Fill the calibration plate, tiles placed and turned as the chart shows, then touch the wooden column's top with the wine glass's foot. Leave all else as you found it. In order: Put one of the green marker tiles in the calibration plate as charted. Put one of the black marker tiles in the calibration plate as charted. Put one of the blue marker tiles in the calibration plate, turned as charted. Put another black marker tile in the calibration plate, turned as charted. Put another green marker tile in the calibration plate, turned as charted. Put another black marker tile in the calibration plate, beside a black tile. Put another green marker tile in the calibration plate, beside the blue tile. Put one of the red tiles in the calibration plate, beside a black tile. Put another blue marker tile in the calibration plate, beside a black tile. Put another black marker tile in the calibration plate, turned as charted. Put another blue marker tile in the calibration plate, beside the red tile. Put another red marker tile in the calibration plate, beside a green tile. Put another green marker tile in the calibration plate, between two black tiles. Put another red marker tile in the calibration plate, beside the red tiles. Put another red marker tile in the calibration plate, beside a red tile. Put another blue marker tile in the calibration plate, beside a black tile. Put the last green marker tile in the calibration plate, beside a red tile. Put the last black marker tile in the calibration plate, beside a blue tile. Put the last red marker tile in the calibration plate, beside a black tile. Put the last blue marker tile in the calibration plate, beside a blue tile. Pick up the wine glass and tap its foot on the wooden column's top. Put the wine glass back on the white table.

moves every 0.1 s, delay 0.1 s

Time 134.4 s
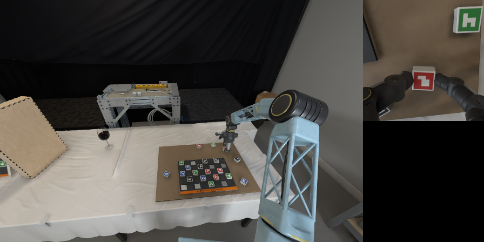C535 R593694434500600500514500599028t500473675i530607670m500525678r470607670e599556344 E505535

R486486448500528500500i500494503r500492505e482461470
R483494439500534500500e479462469
R482498437500536500500i500495502r500496502
R482498437499535500500i500495502
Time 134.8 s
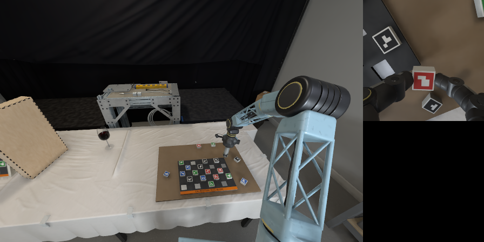C535 R587690414500600501551499586027t500473675i530601674m500524678r470599675e591541333 E505535

R482499437499535501500i500495502
R483500436499535501500
R483500436499535500500r500498500
R483500440499532500500
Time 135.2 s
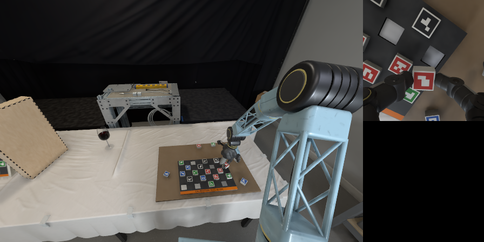C535 R580690388500600501586500551027t500473675i530596676m500524678r470597676e580528321 E505535

R484502447499529500500
R488504457499524500500
R491504468499518500500
R494503480499511500500
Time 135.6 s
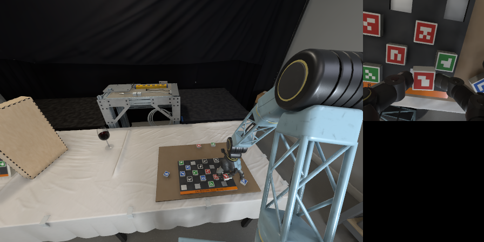C535 R574691368500600501599500515027t500473675i530595676m500524678r470595676e570521312 E505535

hold
R499501498500501500500
hold
hold
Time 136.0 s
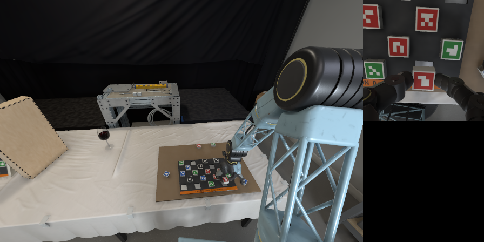C535 R573691365500600501600500508027t500473675i530595676m500524678r470595676e568520310 E505535

R500507500499499499500
R500515499
R500516499
R500511500500500499500
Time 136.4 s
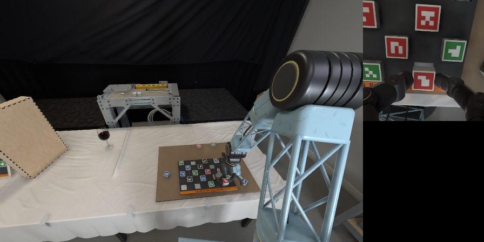C535 R573695364501600500600499509027t500473675i530595676m500524678r470595676e568521313 E505535

R500507500
R500506500
hold
hold
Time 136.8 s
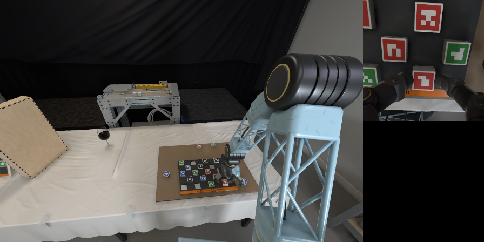C535 R573698365502600500600498509027t500474675i530595676m500525678r470595676e567523317 E505535

R500502500
hold
hold
R500500500
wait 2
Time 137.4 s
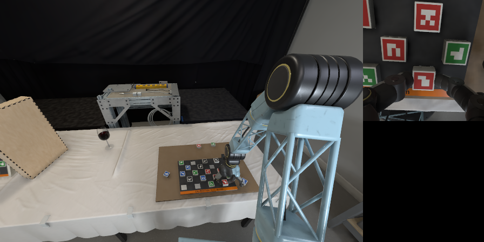C535 R573698365502600500600498509027t500474675i530595676m500525678r470595676e567523317 E505535

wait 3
R500500500
hold
Rt500511497m500480493
Rt500503499m500494498
Rt500499500m500501500
hold
Rt500499500
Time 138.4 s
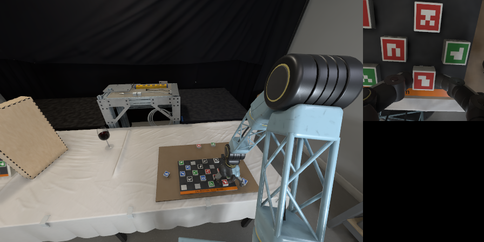C535 R573698365502600500600498509030t500473675i530595676m500526678r470595676e567523317 E505535

Rt500499500m500500499
Rt500497500m500501500
Rm500501500
R500498500t500497500m500502500
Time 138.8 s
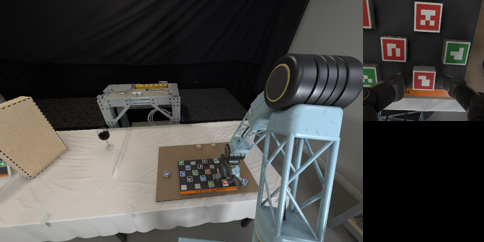C535 R573698365502600500600498509033t500471675i530595676m500528678r470595676e567523317 E505535

R500490500t500495500i500510495m500504500r500510495
R503482500500499500500i500519489r500519489
R513478501500492501500t500498500i500520488r500520488
R526480503500484501500i500517488r500517488
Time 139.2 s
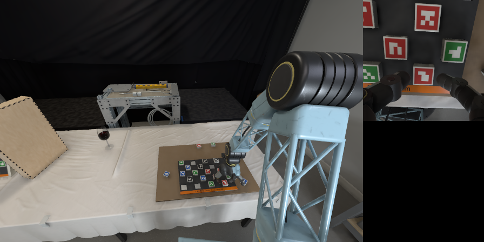C535 R573694365502600500600498509040t500467675i530604671m500531678r470604671e567521313 E505535

R537487504500478501500i500511492r500512491
R542493504500475501500i500508494r500507495
R544500505500473501500r500504497
R546504505499472501500i500502498r500502498
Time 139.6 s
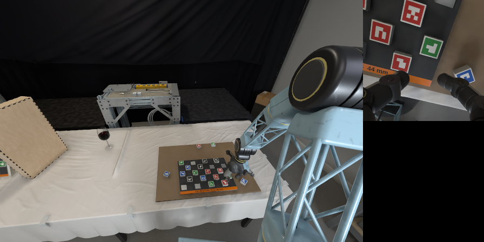C535 R586688366501600501593499536042t500466675i530623659m500532678r470622659e576520307 E505535

R545508505499473500500e528510506
R536509504500478500500e518509508
R524508502500485500500i500503497e508507509
R511504501500492500500r500501500
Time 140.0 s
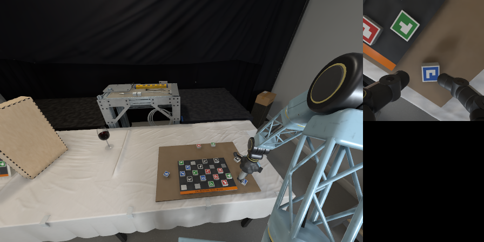C535 R603691367500600500574500567042t500466675i530622660m500532678r470624657e587523309 E505535

R504502500
hold
hold
R500501500i500504496
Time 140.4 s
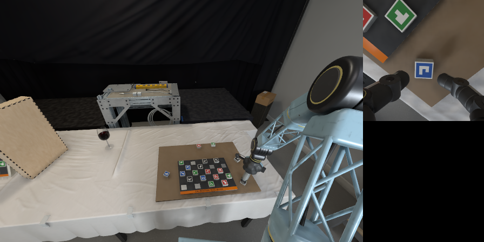C535 R606692368499600500569501572042t500466675i530622660m500532678r470625656e589524310 E505535

R500508500
R500516501500499499500
R500520501
R500517500i500503497m500498500
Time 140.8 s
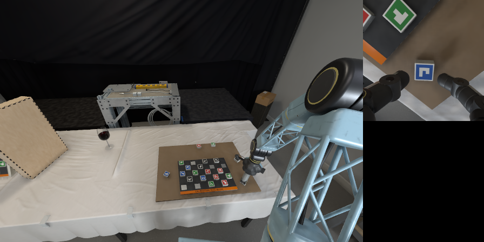C535 R606696368500600500569500572042t500466675i530622660m500532678r470625657e589527314 E505535

R501512499501500500500t500504501m500495500
R500507500m500495500
Rt500504500m500495500
Rt500505500m500495500
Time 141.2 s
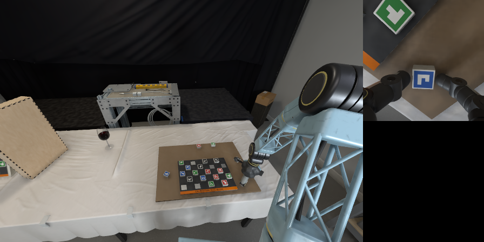C535 R606700368500600500569500573036t500469676i530621660m500528678r470625657e591529317 E505535

Rt500505500m500495500
Rt500501500m500498500
Rt500506498i500502498m500489496r500498502
Rt500513495i500498501m500479492r500494505
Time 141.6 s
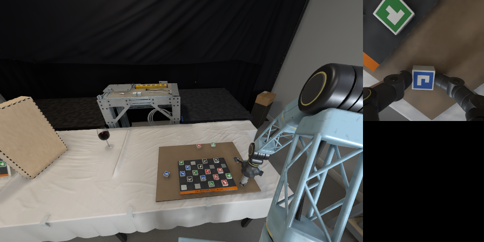C535 R606700368500600500569500573031t500471676i530621660m500526679r470625657e591529317 E505535

Rt500517494i500494504m500474489r500491508
R500495500i500493505r500492507
R500486500t500517494i500496503m500474489r500492506
R494477503500503500500i500499501m500474490r500492506
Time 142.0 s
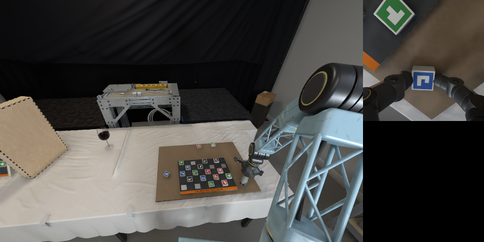C535 R606699368500600500569500573028t500473676i530609670m500524677r470616664e591528316 E505535

R484473509500507500500i500501499
R471477518500513500500
R459486525500518500500
R451494529499521500500i500502499r500499500
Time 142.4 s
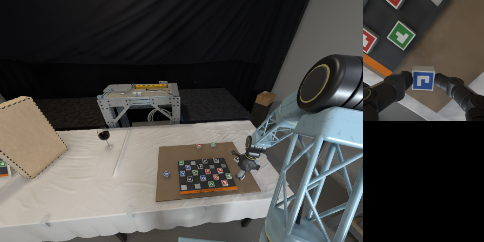C535 R598690373500600501577499563028t500473675i530605672m500524678r470609670e584524312 E505535

R449498531500522500500
R449500531500522500500
R450501530501522500500r500495503
R452501529501521500500r500493504
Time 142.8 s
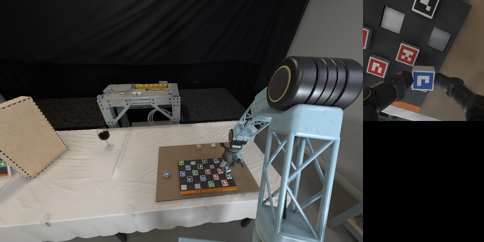C535 R578689385500600500593500537028t500473675i530606671m500524678r470607670e570525319 E505535

R457502526501519500500e474508516
R465504521500515500500e480509514
R475505516500511500500r500497501
R484503510501507501500
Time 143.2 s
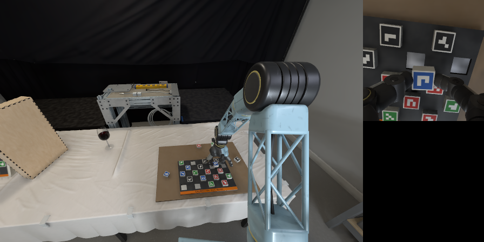C535 R562690395501600500599499513028t500473675i530607671m500524678r470601674e559528325 E505535

Rr500497501
R499500501r500496502
hold
hold
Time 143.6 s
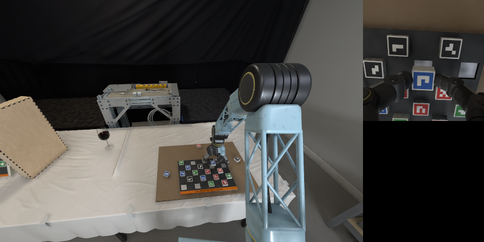C535 R559691397500600501600500508028t500473675i530607671m500524678r470596676e556529327 E505535

R501507500500500499500
R500514500
R499516500
R500512499
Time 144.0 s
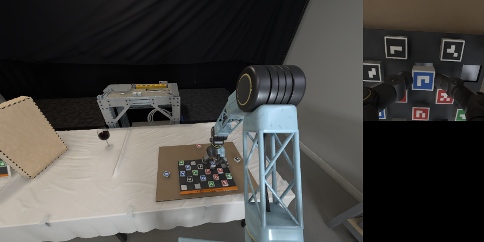C535 R559695397501600500600499508028t500473675i530607671m500524678r470595677e556531330 E505535

R501508499
R500506500
R500503500
hold
